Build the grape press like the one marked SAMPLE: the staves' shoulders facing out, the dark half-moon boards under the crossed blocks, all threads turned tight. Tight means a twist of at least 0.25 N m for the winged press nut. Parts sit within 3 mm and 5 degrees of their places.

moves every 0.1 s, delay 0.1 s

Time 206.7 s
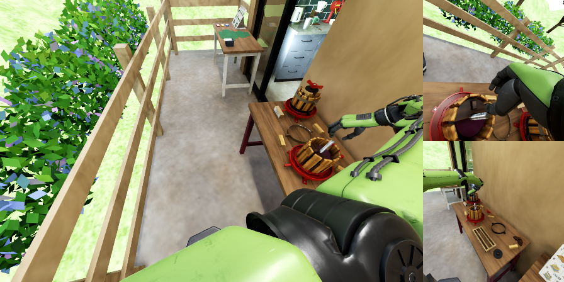C553 R645627348510599507414505551033t515523625i524570625m506571626r490540566e612556289 E477553

R502499496 B487501448
B484501435
R502500497 B480501426
B478502419
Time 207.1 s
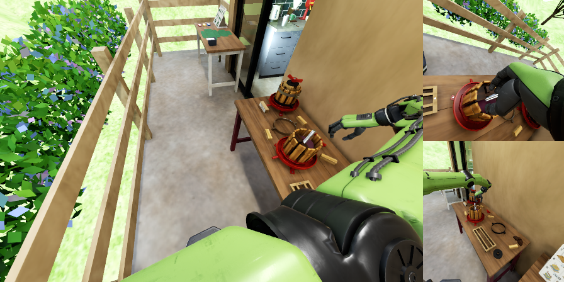C553 R645627347510599507414505551033t515523625i524571625m506571626r490540566e613557287 E477553

R500499498 B478502414
B478502413
B478502417
B479502422
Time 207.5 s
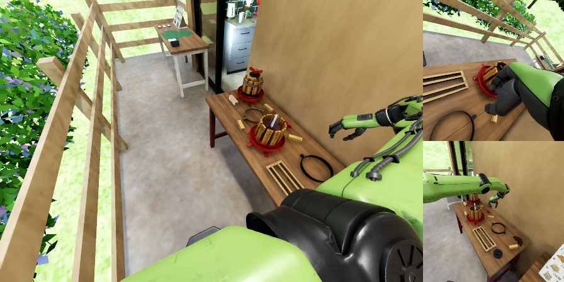C553 R645627347510599507414505551033t515523625i524571625m506571626r490540566e614557287 E477553

B482502431
R498499501 B485502444
B489501458
R497500503 B493501474
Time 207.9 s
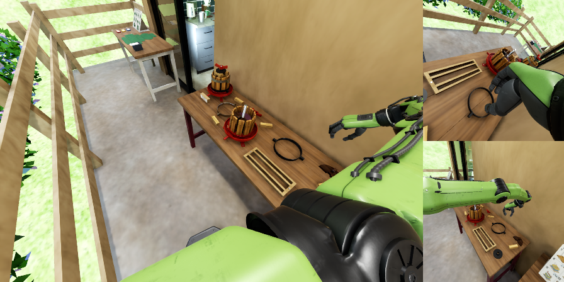C553 R645627347509599507414504551033t515523625i524570625m506571626r490540566e612557290 E477553

R497500503 B498501488
R497500504 B506501491
B518501482
R499500501 B532500466
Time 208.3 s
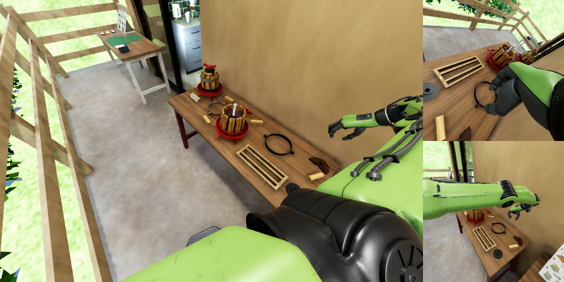C553 R645626348510599507414505551033t515523625i524571625m506571626r490540566e611556292 E477553

R500501501 B544499452
R500501501 B554498441
R500501501 B561497433
B566497426
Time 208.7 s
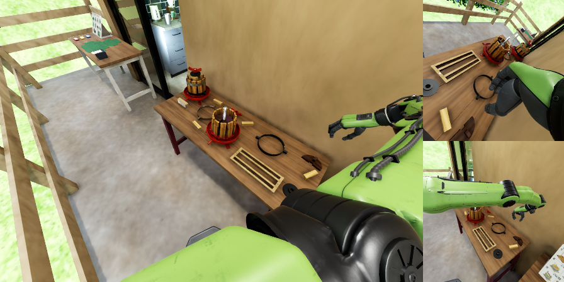C553 R645626348510599507414505551033t515523625i524570625m506571626r490540566e612557292 E477553

R501500500 B567496423
R501500499 B566496424
B562496428
B556497437
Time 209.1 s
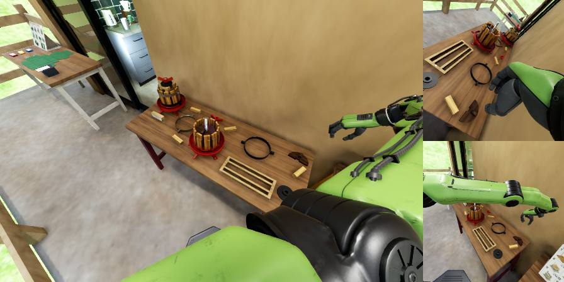C553 R645626347510599507414505551033t515523625i524570625m506571626r490540566e613557291 E477553

R500500500 B547498447
B537499460
R499499499 B524500473
B512500487
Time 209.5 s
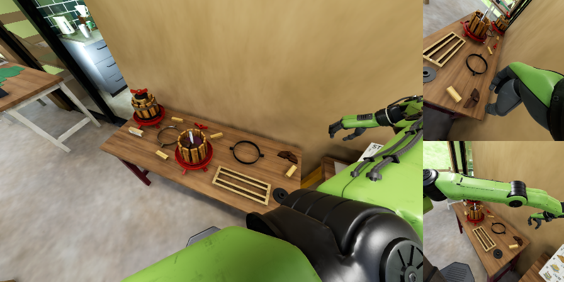C553 R645627347510599507414505551033t515523625i524570625m506571626r490540566e612556290 E477553

R499499499 B510500501
B522500515
B535501524
R495501508 B541501527
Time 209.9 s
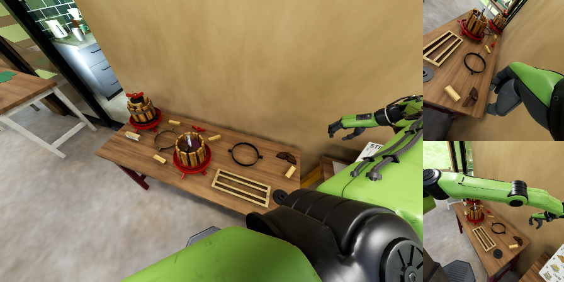C553 R644626349509599508414504551033t515523625i524570625m506571626r490540566e608557297 E477553

B533501521
R499499500 B518500510
hold
hold
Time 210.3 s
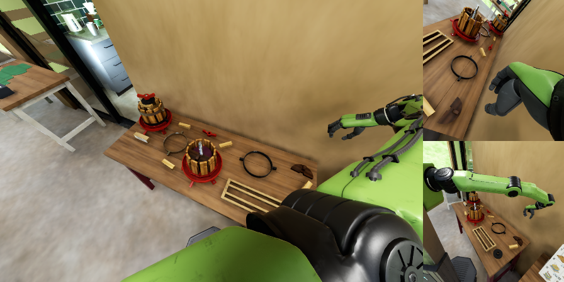C554 R645627347510599506414506551033t515523625i524571625m506571626r490540566e613556287 E477553

hold
hold
hold
hold
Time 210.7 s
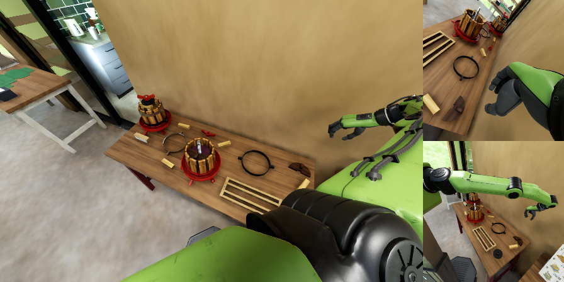C553 R645626348510599507414505551033t515523625i524571625m506571626r490540566e611556291 E477553

hold
R501499495500500500500
R500500498
hold
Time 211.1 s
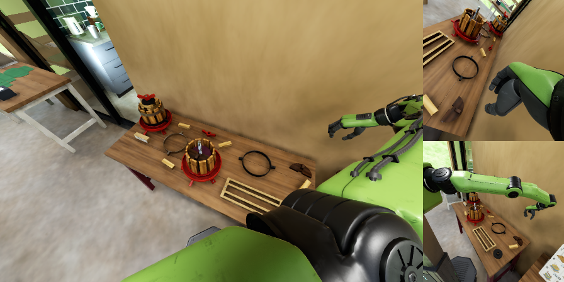C553 R645626348509599507414505551033t515523625i524571625m506571626r490540566e611556292 E477553

R498500503
R498499503
R498498502
R498499501
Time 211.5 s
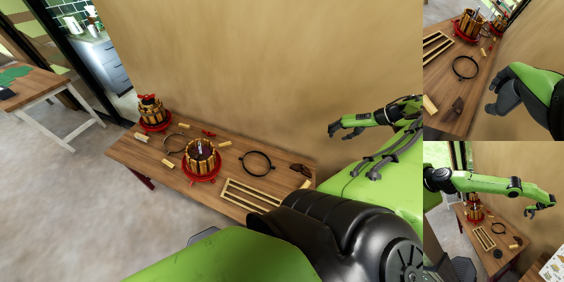C553 R644626348510599506414505551033t515523625i524571625m506571626r490540566e611556291 E477553

hold
R499500501
hold
R500500500
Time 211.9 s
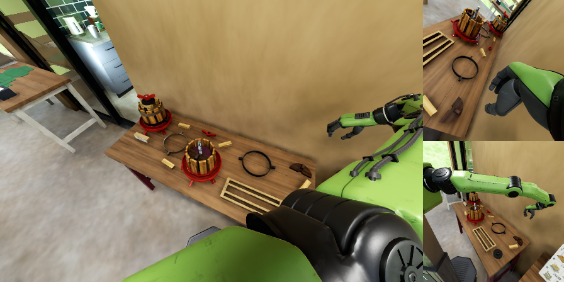C553 R644626349510599506414505551033t515523625i524571625m506571626r490540566e611556291 E477553

R500503499e500504500
R500508499e500509500
R500514500e500515500
R500518501e500519500
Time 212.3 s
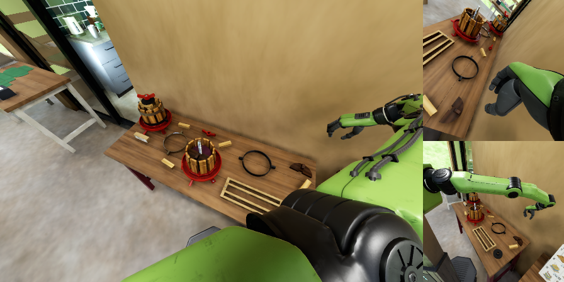C553 R644626349510599506414505551033t515523625i524571625m506571626r490540566e611557292 E477553

R500523500e500522500
R500526500e500523499
R500528500e501524499
R500526500e500524499
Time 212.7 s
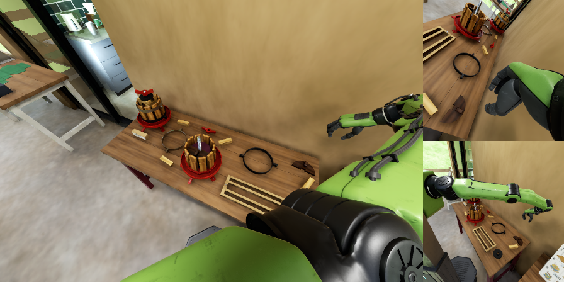C553 R644627349510599507414505551033t515523625i524571625m506571626r490540566e611557291 E477553

R500525500e500524500
R500524500e500523500
R500525500e500523500
R500524500e500523500
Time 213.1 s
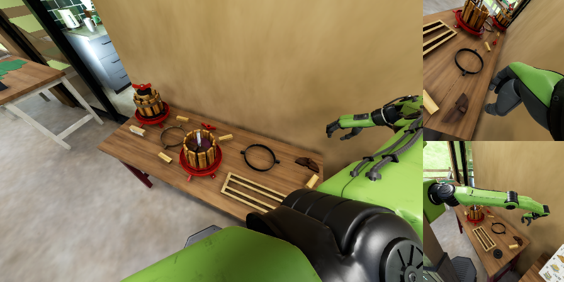C553 R644628349510599507414505551033t515523625i524571625m506571626r490540566e611557291 E477553

R500523500e500523500
R500523501e500523500
R500523501e500523500
R500523500e500523500
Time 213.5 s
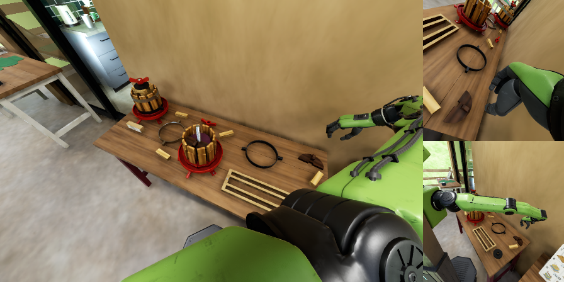C553 R644628349510599507414505551033t515523625i524571625m506571626r490540566e611557291 E477553

R500525500e500524500
R500524500e500523500
R501525500e500523500
R501523500e500523500
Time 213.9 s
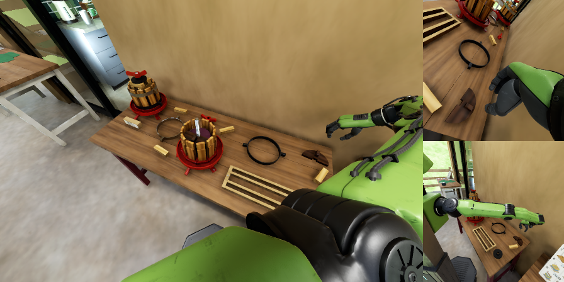C553 R644628349510599507414505551033t515523625i524571625m506571626r490540566e611557291 E477553

R500524500e500523500
R500524501e500523500
R500523501e500523500
R500523500e500523500
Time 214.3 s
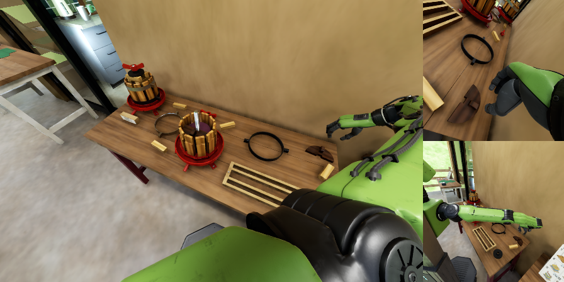C553 R644628349510599507414505551033t515523625i524571625m506571626r490540566e611557291 E477553

R500522500e500523500
R500519500e499522501
R500513500e499517501
R500508500e500511501
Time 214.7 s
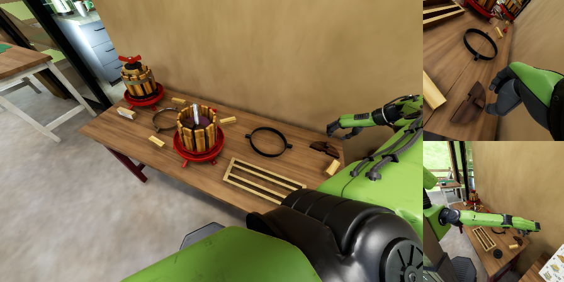C553 R644627349510599506414505551033t515523625i524571625m506571626r490540566e611557292 E477553

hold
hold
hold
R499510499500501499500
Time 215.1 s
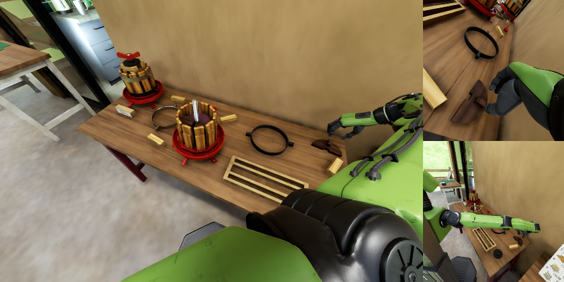C553 R644626349510599506414505551033t515523625i524571625m506571626r490540566e611556292 E477553

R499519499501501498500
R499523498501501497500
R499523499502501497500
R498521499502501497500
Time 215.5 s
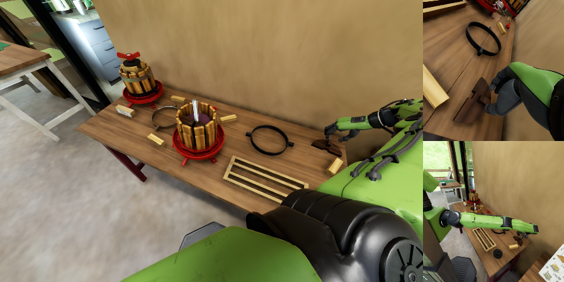C553 R644633348513599507415507552033t515523625i524571625m506571626r490540566e612557290 E477553

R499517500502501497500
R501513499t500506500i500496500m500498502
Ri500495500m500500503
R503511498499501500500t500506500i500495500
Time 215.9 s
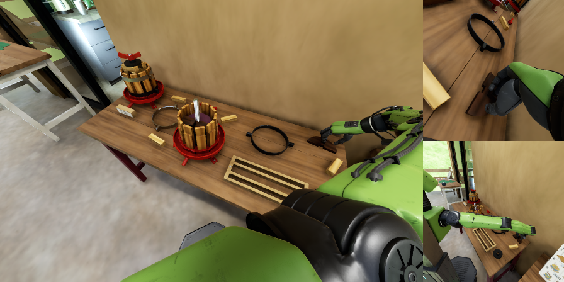C553 R644637350516598510416508553026t515525625i524569625m506566621r490540566e614558290 E477553

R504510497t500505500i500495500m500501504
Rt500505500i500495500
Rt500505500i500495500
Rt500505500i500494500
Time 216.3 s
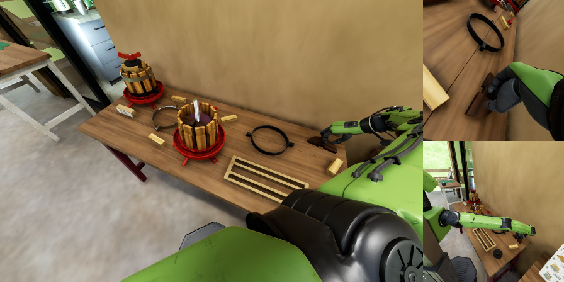C553 R644637350516598511416508553015t515532625i524562626m506563621r490540566e614558290 E477553

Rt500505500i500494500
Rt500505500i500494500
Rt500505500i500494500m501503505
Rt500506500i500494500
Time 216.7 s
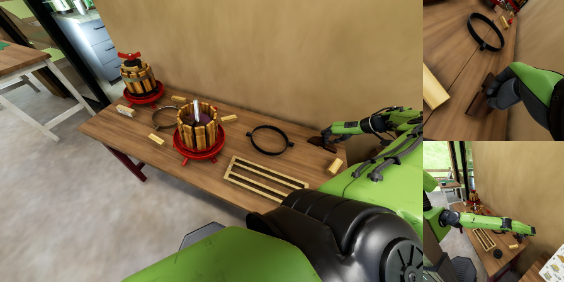C553 R644637350516598511416508553005t515538625i524556626m506561620r490540566e613558290 E477553

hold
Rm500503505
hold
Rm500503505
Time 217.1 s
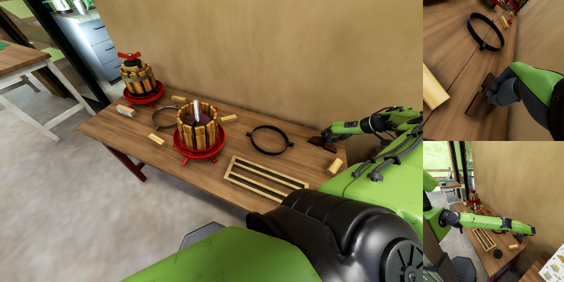C553 R644637350516598511416508553000t515542625i524552626m506560620r490540566e613558290 E477553

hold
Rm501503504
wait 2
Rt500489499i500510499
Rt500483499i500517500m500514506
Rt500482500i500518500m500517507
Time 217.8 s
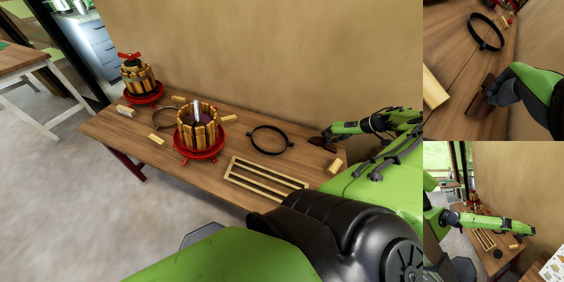C553 R644637350516598510416508553009t515535625i524558626m506559620r490540566e613558290 E477553

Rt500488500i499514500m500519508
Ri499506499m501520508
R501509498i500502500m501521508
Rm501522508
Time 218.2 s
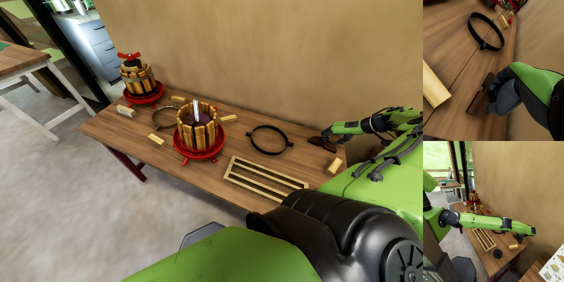C553 R644637350516598511416508554029t515523625i524571625m506563621r490540566e613558290 E477553

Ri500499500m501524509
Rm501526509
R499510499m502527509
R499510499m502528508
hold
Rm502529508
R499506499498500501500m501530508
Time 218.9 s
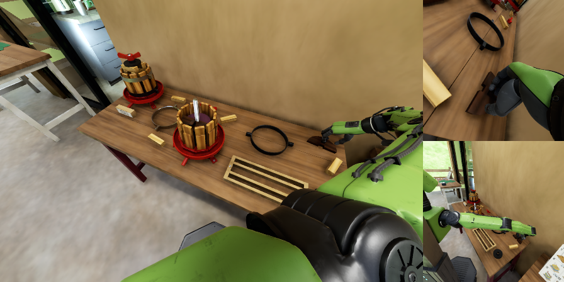C553 R645637350516598511416508554029t515523625i524570625m506564622r490540566e613558290 E477553

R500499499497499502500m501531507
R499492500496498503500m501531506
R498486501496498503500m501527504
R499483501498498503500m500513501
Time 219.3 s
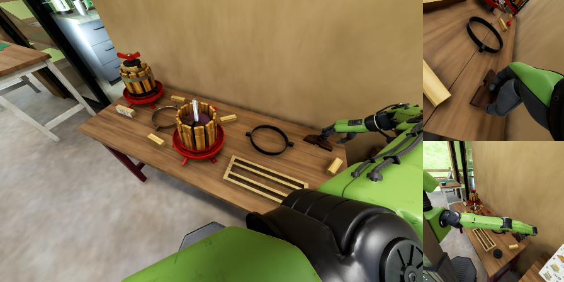C553 R644633349512599508415507552044t515523625i524570625m507593629r490540566e612557290 E477553

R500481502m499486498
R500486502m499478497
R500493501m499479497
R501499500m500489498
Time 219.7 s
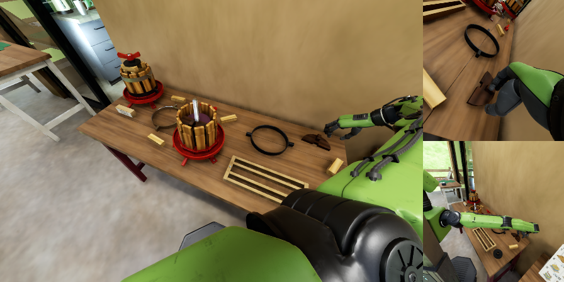C553 R644628349511599508414505551035t515522625i524570625m506575626r490540566e611556291 E477553

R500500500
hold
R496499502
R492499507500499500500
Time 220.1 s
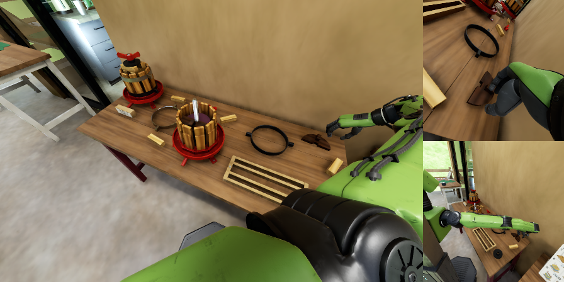C553 R644628350511599507414505551033t515523625i524570625m506571626r490540566e611556292 E477553

R486499512499499501500
R482498515
R482497515499499501500
R485498512
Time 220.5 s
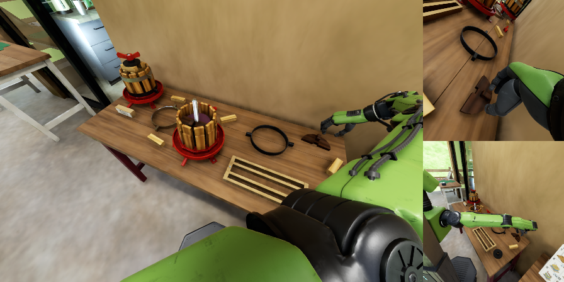C553 R637627355510599506414505550033t515523625i524570625m506571626r490540566e610554294 E477553

R490499508
hold
hold
hold
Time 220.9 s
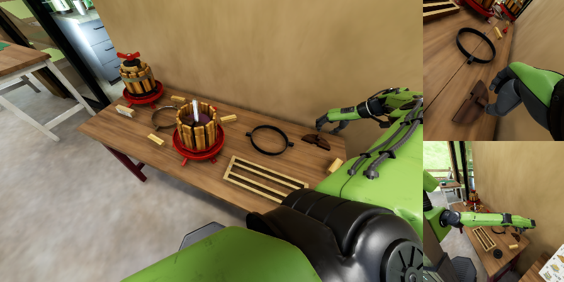C553 R635627357509599506413505550033t515523625i524570625m506571626r490540566e609553295 E477553

R500508499501501499500
R499517500501502498500
R499523499502502497500
R499522500502502496500
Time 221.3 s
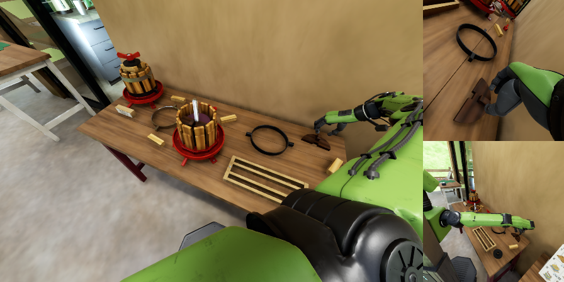C553 R635632357512599507415506552033t515523625i524570625m506571626r490540566e610554294 E477553

R499520500502502496500
R499516500502502497500
R500510499
R500503499501500499500
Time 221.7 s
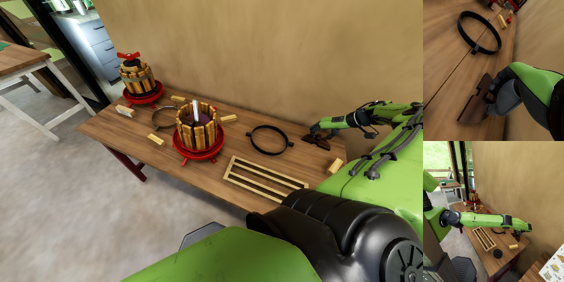C553 R635639357516598510416509554033t515523625i524570625m506571626r490540566e610555293 E477553

R500500500
Rt500504500i500496500m500495500
Rt500505500i500495500m500494500
Rm500494500
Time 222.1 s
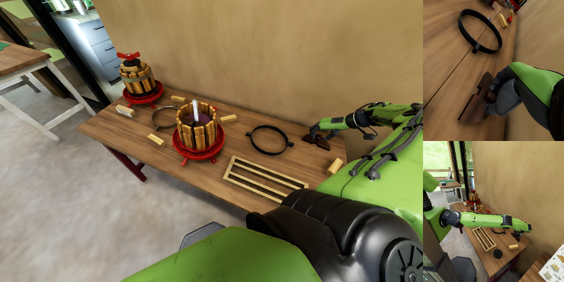C553 R635639357517598510416509554027t515525625i524568625m506567626r490540566e610555293 E477553

Rt500505500i500495500m500494500
Rt500505500i500495500m500494500
Rt500505500i500495500m500494500
Rt500505500i500495500m500494500
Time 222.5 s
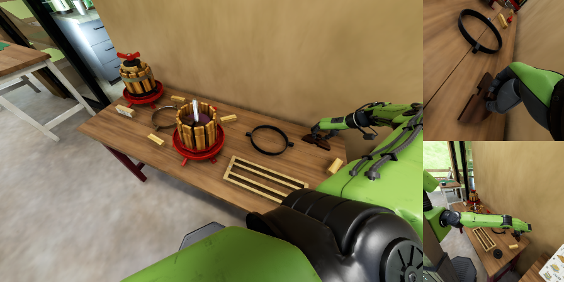C553 R635639357517598510416509554015t515531625i524562625m506561626r490540566e610555293 E477553

Rt500505500i500495500
Rt500500499i500495500m500499499
Rt500506498i500499499m500497498
Rt501511496i499497498m500495497r500500498
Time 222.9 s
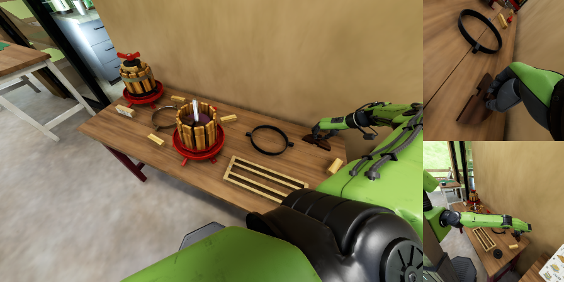C553 R635639357517598510416509554013t515530625i524559626m507559626r490540566e610555293 E477553

Rt501515496i499497498m499494497r500500497
Ri499495498
Rr500500497
Rt501512497r500500497
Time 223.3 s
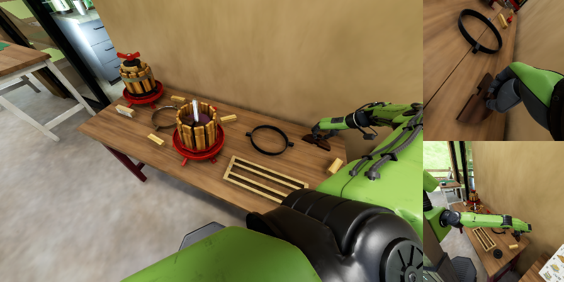C553 R635639357517598510416509554011t515532624i524560625m506558625r490540563e610555293 E477553

hold
Rr500500497
hold
R499497500r500501497
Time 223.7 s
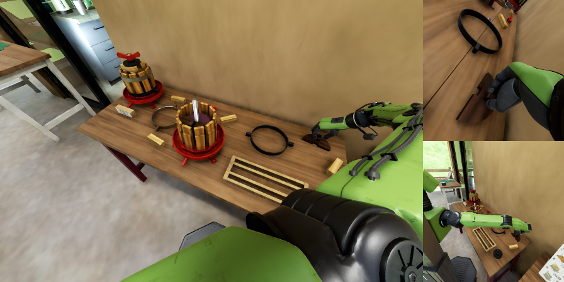C553 R635639357517598510416509554012t515532625i524560625m506558625r490540559e610555293 E477553

R499491500e500492500
R499485500e500485500
R500479500t500512496r500501499e500480500
R500474499e500478501
